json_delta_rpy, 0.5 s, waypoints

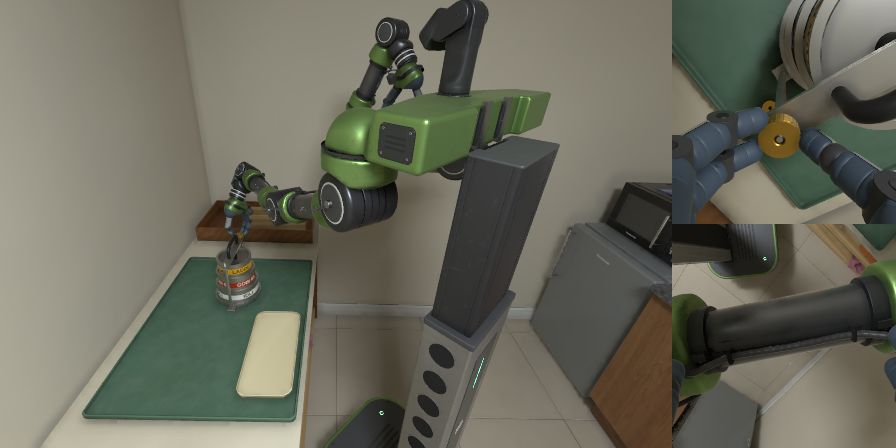R 275 -198 1513, 0 0 -100, 100 0 0, 126, tips 0 -75 146, 12 74 147, -12 74 147. L 744 138 1045, 0 0 -100, -13 99 0, 20, tips 0 18 146, 12 -19 147, -12 -21 147. Base. Camera -289 667 1697, 61 -63 -48, -71 -70 3

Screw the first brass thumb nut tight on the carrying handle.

{"right": {"position": {"x": 0.0, "y": 0.4, "z": 0.0}, "rotation": {"roll": -0.1, "pitch": 0.0, "yaw": 0.0}}, "left": {"position": {"x": 0.5, "y": -0.1, "z": -0.7}, "rotation": {"roll": -0.1, "pitch": 0.1, "yaw": -55.0}, "grip": 0.03, "thumb": {"thumb_x": 0.0, "thumb_y": -9.2, "thumb_z": -4.2}, "index": {"index_x": 0.0, "index_y": 8.3, "index_z": -2.7}, "middle": {"middle_x": 0.0, "middle_y": 7.2, "middle_z": -2.1}}}
